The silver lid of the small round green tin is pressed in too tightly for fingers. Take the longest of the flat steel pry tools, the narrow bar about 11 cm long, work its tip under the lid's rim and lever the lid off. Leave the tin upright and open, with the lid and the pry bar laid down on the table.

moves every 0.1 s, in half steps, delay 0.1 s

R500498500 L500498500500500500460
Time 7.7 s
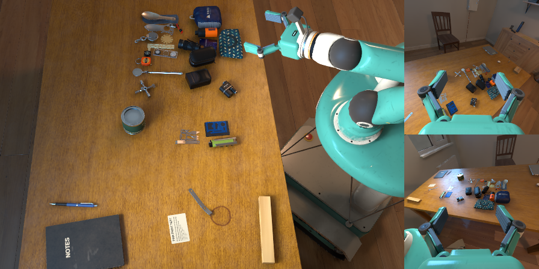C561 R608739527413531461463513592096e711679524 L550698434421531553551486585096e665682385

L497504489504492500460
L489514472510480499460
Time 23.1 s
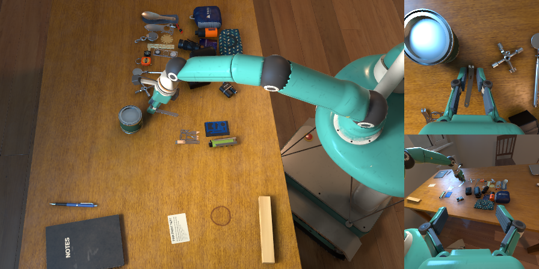C561 R608739527413531461463513592096e711679524 L481802441464593504510500599022e566721419

L486418489503498511500
L473416479503498511500
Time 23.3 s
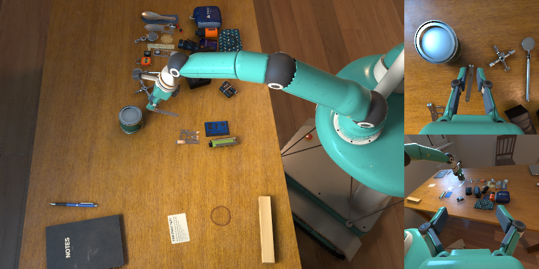C561 R608739527413531461463513592096e711679524 L480795441461592504510500599022e568717418

L457434463501494510500
L444458450499490509500
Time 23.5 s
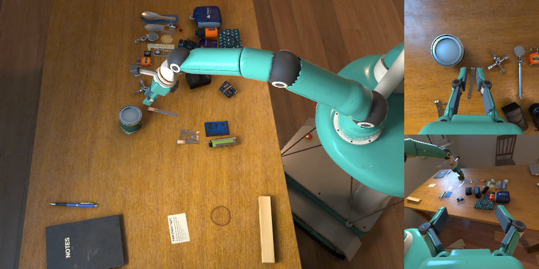C561 R608739527413531461463513592096e711679524 L476784438456590505509499600014e569715417

L440488448499490509500
L448510455500492507500
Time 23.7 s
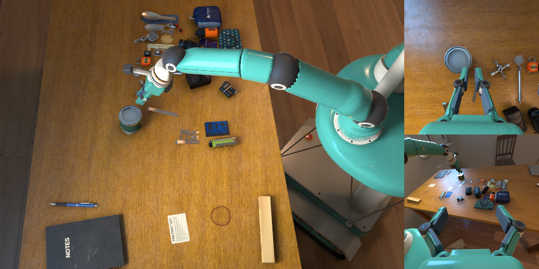C561 R608739527413531461463513592096e711679524 L470781432453588503505499600014e566720417

L466524468500494504500
L480526483499496502500
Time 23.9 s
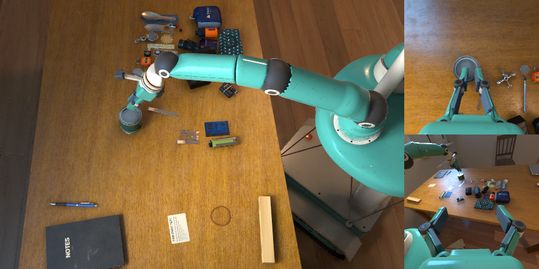C561 R608739527413531461463513592096e711679524 L465783428452587502502499600014e564726417

L491514492
hold
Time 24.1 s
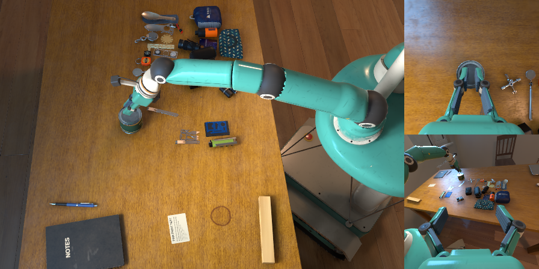C561 R608739527413531461463513592096e711679524 L463786426452588501501500600014e562729417

hold
L502498501
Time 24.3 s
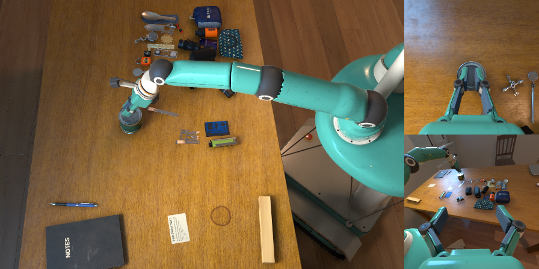C561 R608739527413531461463513592096e711679524 L463786426451587501501500600014e562729417

hold
hold
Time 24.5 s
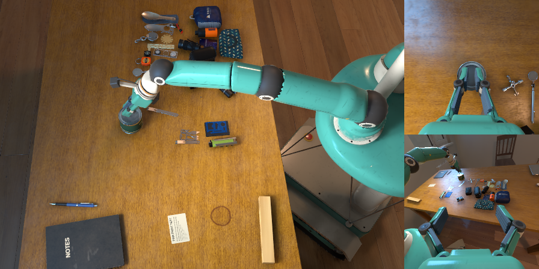C561 R608739527413531461463513592096e711679524 L463786426451587500501500600014e563729417

L501506498
L503514499
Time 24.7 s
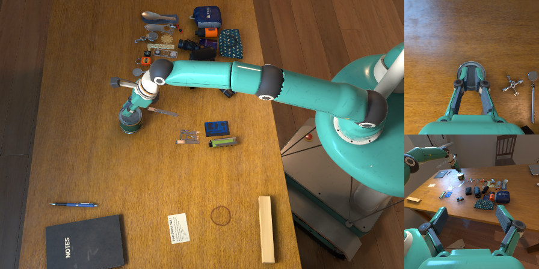C561 R608739527413531461463513592096e711679524 L463786426451587501501500600014e563729417

L502518501
L500516500
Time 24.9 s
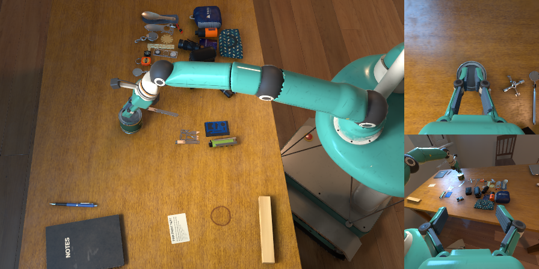C561 R608739527413531461463513592096e711679524 L463788426451587500501500600014e563729417

L500514500
L501510498500498500530
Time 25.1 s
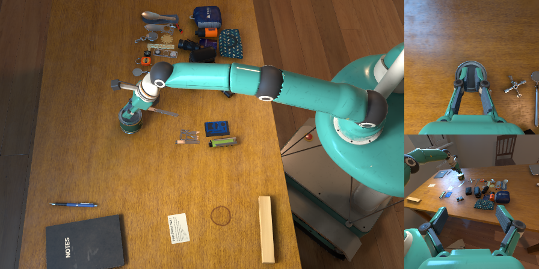C561 R608739527413531461463513592096e711679524 L463790426451587500501500600014e562730417

hold
L500498500500500500500
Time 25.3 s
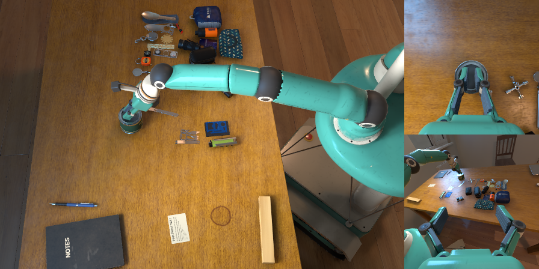C561 R608739527413531461463513592096e711679524 L463791426451587500500500600014e562730417

hold
hold
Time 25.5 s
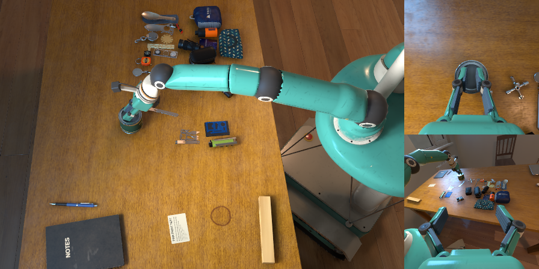C561 R608739527413531461463513592096e711679524 L463791426451587500500500600029e562731417

hold
hold
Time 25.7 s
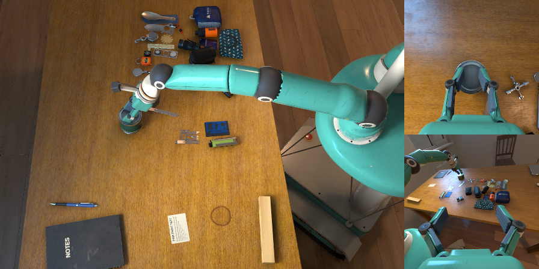C561 R608739527413531461463513592096e711679524 L463792427451587500500500600040e562731417

hold
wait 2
L501492498
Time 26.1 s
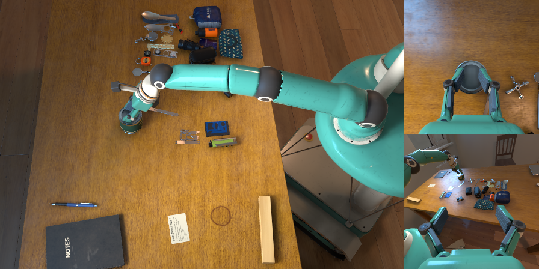C561 R608739527413531461463513592096e711679524 L463792427451587500500500600040e562731417

L501488498
L502480501
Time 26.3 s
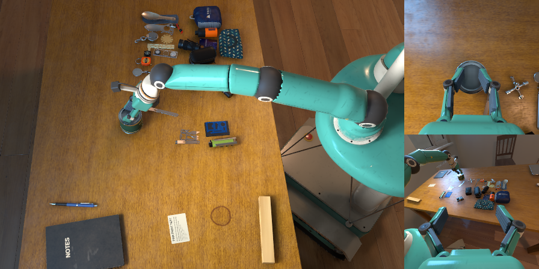C561 R608739527413531461463513592096e711679524 L463791426451587500500500600040e562731417

L502474501
L501466498
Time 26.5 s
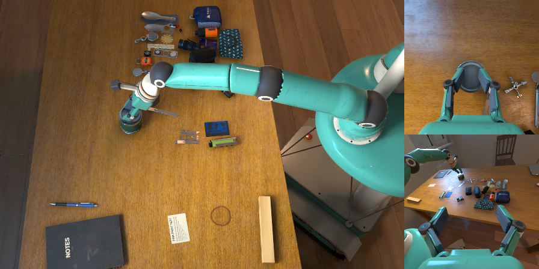C561 R608739527413531461463513592096e711679524 L463789427451587500500500600040e562730417

L501464498
L500476500
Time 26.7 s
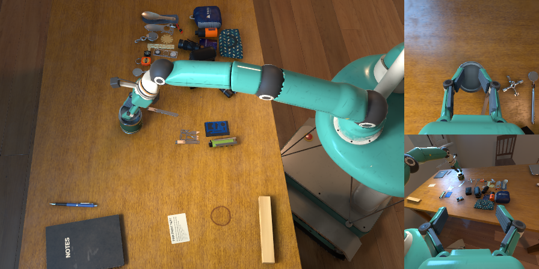C561 R608739527413531461463513592096e711679524 L463785426451587500500500600040e563729417

L500490500
hold
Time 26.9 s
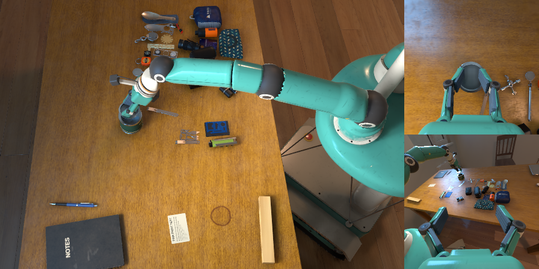C561 R608739527413531461463513592096e711679524 L463783427451587500500500600040e563729417

hold
hold
L519494476499500497500
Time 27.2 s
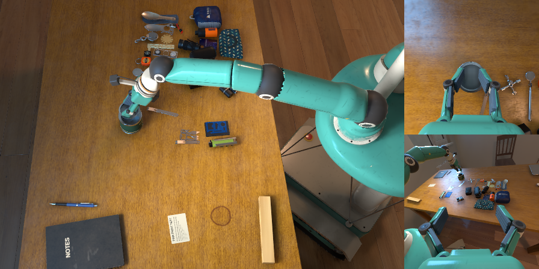C561 R608739527413531461463513592096e711679524 L463783427451587500500500600040e563729417

L538494453497498493500
L550496435499498495500
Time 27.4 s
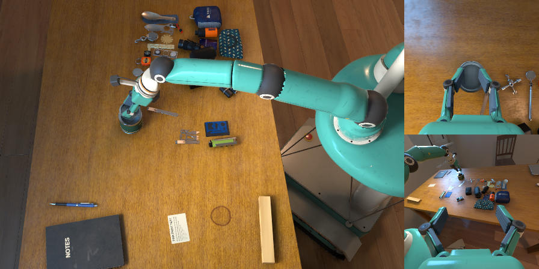C561 R608739527413531461463513592096e711679524 L464784425452588500500500600040e564726416

L556508429499498495500
L554526429498498499500
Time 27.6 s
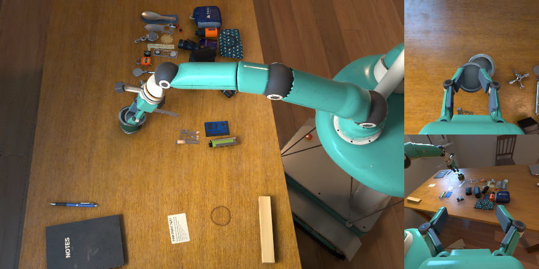C561 R608739527413531461463513592096e711679524 L471784416454589498499501600040e569716408

L546546439499500502500
L533560457501502503500
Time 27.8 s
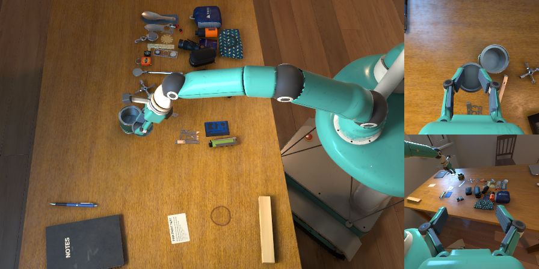C561 R608739527413531461463513592096e711679524 L477787409454589498499502600040e572712403

L520566475502502504500
L511562490
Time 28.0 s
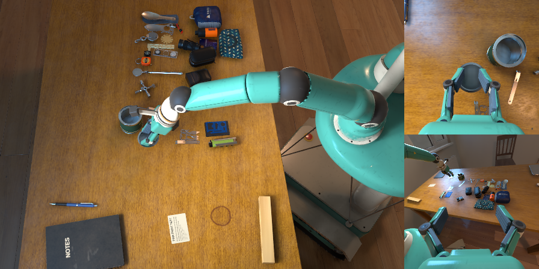C561 R608739527413531461463513592096e711679524 L479793405453588498499502600040e572712402

L505548496502500501500
L501528498502500501500
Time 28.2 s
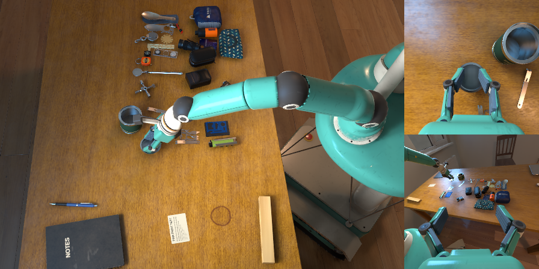C561 R608739527413531461463513592096e711679524 L481800404452588499500501600040e571714400

L500514500
L500504500
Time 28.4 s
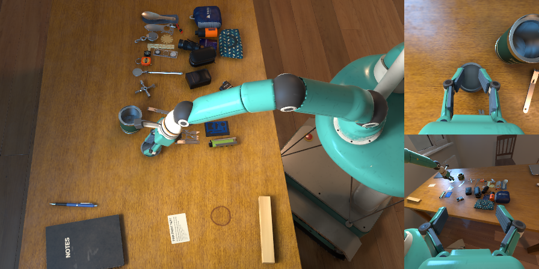C561 R608739527413531461463513592096e711679524 L481804404452588500500500600040e570716400

hold
hold
